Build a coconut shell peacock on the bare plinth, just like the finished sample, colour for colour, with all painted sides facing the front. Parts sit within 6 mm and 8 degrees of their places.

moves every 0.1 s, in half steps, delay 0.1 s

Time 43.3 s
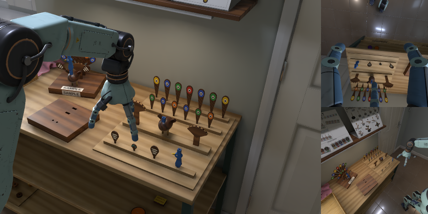C535 R473654451501600501439500579142t500418647i571541647m429541647e434564378

hold
R500492500
R502476501e500478500
R501460503e499456502
R505450504501500498500e499444502
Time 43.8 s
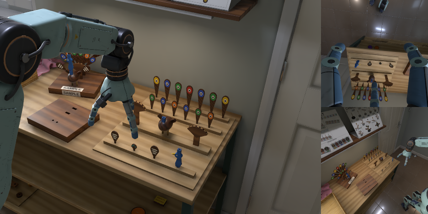C535 R473650451501600501439500579142t500418647i571541647m429541647e434563378

R503452503e499446502
R500458500e499448502
R497474497499500502500e502452507
R497492497e502472507
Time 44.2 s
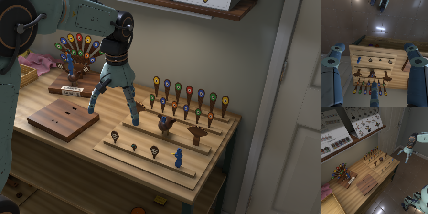C535 R473639451501600501439500579142t500418647i571541647m429541647e434549378

R498504499
hold
hold
hold
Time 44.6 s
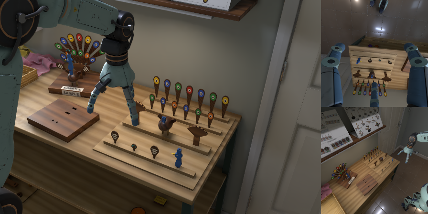C535 R472640451501600501439500579142t500418647i571541647m429541647e434548379

hold
B502502502
B504506506
B507511510
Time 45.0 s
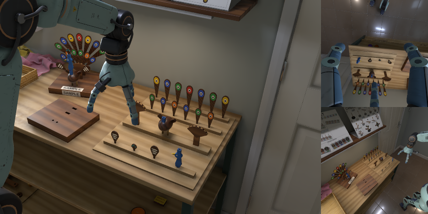C535 R472640452501600501438500578142t500418647i571541647m429541647e434548380

B511516514
B514520519
B516524523
R500500500 B518528526
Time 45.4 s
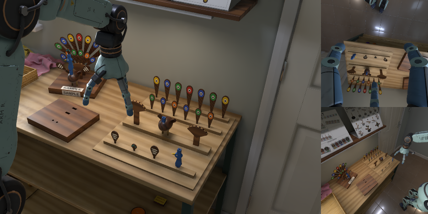C535 R467640463501600501435500576142t500418647i571541647m429541647e432548387

B520531528
B522534531
B524536534
B525537535
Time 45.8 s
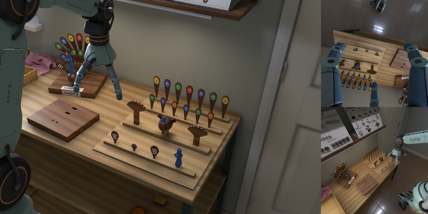C535 R455640483501600501428500570142t500418647i571541647m429541647e428548404

B525538536
B524538536
B524538535
B524537534
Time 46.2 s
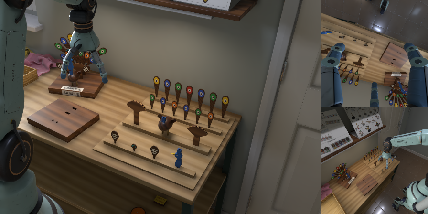C535 R439640507501600501421500561142t500418647i571541647m429541647e420548425

B523536533
B522533531
B520530528
B518527525
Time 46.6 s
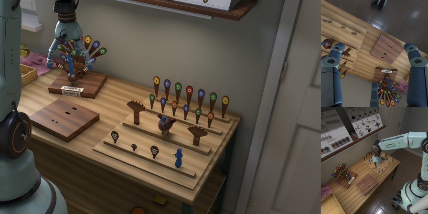C535 R420640528501600501415500553142t500418647i571541647m429541647e409548446

B516524523
B513519518
B510515514
B507510510
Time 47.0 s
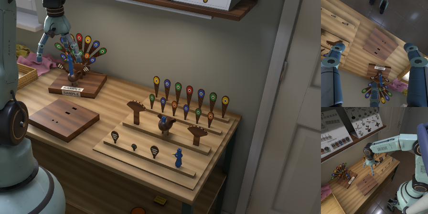C535 R409640539501600501412500548142t500418647i571541647m429541647e403548456

B504506506
hold
hold
hold
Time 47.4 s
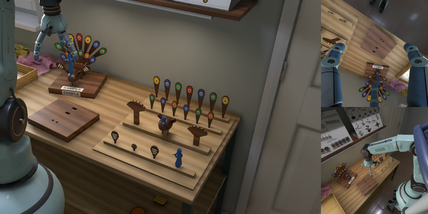C535 R407640540501600501412500547142t500418647i571541647m429541647e401548458

hold
hold
R506484500t500504500i496498500m504498500
R518470497t500512500i490494500m510494500
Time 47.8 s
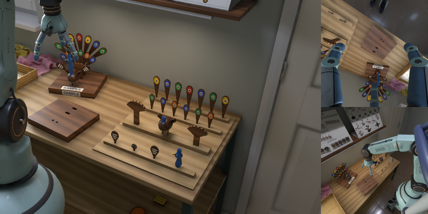C535 R407639540500600501412500547142t500418647i571541647m429541647e402548458

R542468495500502500500i490494500m510494500
R566478492500504500500t500510499i491495499m509495499
R587496490500506500500t500507500i491495500m509495500
R599516488500508500500t500506500i490495500m510495500
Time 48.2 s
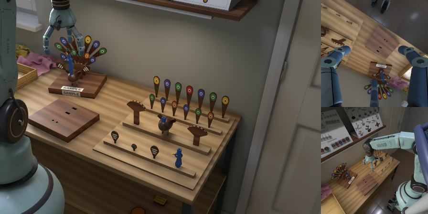C535 R418634538500600501412500548120t500432647i559534647m441534647e403547456

R603532487500512500500t500505500i490494500m510494500
R599538488501516498500t500506500i496498500m504498500
R599544488501516498500t500507500i496498500m504498500
R597546487501516498500i500499500m500499500
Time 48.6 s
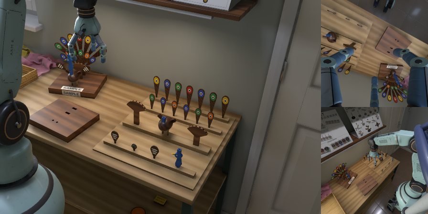C535 R440641536500600501418499557101t500439647i549529647m451529647e409549459

R594548488499518497500i488493499m512493499
R594550490499518497500i499499500m501499500
R594554490501516498500t500502500i496498500m504498500
R592556490501516498500t500502500i504503500m496503500
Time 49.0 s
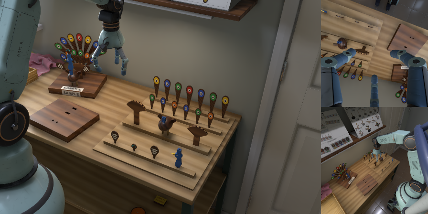C535 R464653533500600501426499568090t500443647i545526647m455526647e421554466

R590558489501516498500t500502500
R588562488501516498500
R586564488501518498500
R585566490501518498500i501500500m499500500
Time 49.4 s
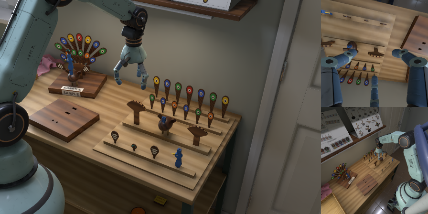C535 R483666530500600501435499576093t500445647i547527646m453527646e433562472

R583570491501516498500
R581572490501514498500
R576574491501512498500
R570576491501510498500
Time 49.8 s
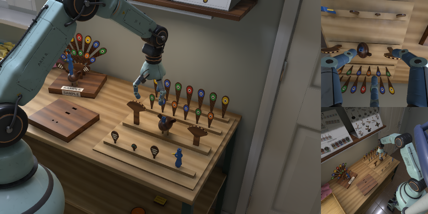C535 R501681528500600501444499583093t500445647i547527646m453527646e446575477

R555572493
R537564495501502498500
R520546498
R504526499
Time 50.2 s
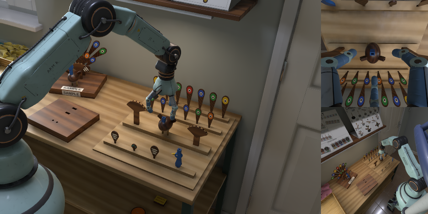C535 R509694527501600501446499584093t500445647i547527646m453527646e453583479

R500512500
R500506500
hold
hold
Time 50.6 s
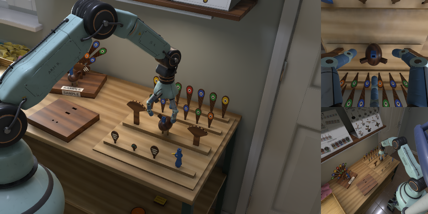C535 R510697527501600501446500584093t500445647i547527646m453527646e455585480

hold
R506504508500502500500t500505500i495497500m505497500
R512512514
R511526512
R506540506503500499500t500505500i496498500m504498500
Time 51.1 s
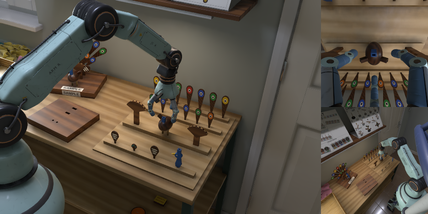C535 R511699529501600501447500585085t500449647i543525646m457525646e456589481

R502546501i496498500m504498500
R500544500t500505500i496498500m504498500
R500534500t500505500i496497500m504497500
R500522500t500505500i496497500m504497500
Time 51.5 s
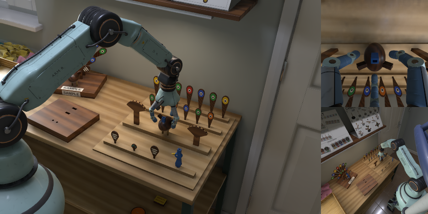C535 R512707529501600502447499585076t500454647i540523647m460523647e458593483

R500510500t500505500i496497500m504497500
Rt500505500i496498500m504498500
Rt500505500i496498500m504498500
Rt500505500i496498500m504498500
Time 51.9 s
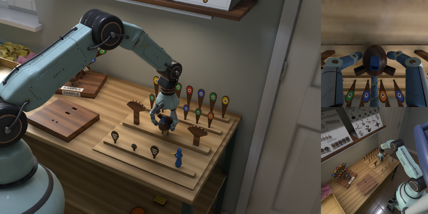C535 R512710529502600502447499585065t500460647i536520647m464520647e459595483

Rt500505500i496498500m504498500
Rt500505500i496498500m504498500
Rt500506498i493496498m507496498
Rt500516494i480488492m520488492
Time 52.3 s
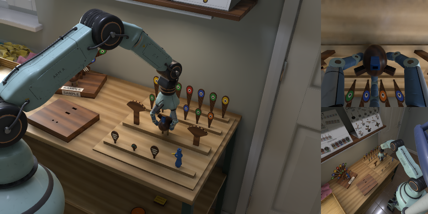C535 R512710529502600502447499585058t500465647i533519647m468519647e459595483

R500496500t500526489i468481484m532481484
R500490500t500528488i465480481m534480482
R500480500i466480482
R500472500m532482484
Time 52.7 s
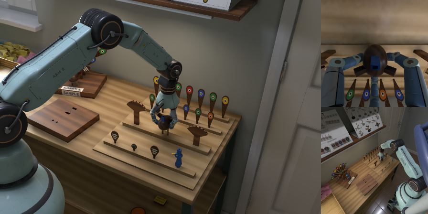C535 R512708529502600502447499585053t500467646i531518646m470517645e458594483

R500464500
R500458500i466479482
R500462500
R500472500
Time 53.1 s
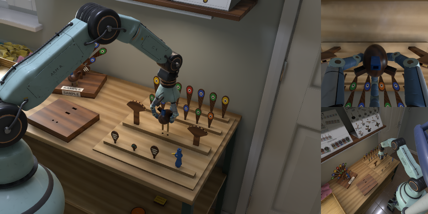C535 R512700529502600502447499585053t500467646i531518646m470517646e456589481

R500486500
hold
hold
R497482501
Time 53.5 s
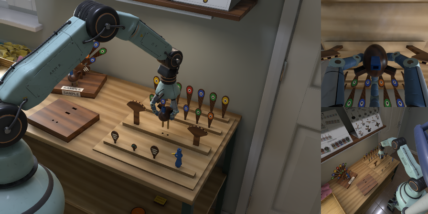C535 R512698529502600502447499585053t500467646i531518646m470517646e456588481

R489464501
R465454503
R439456508
R416458513
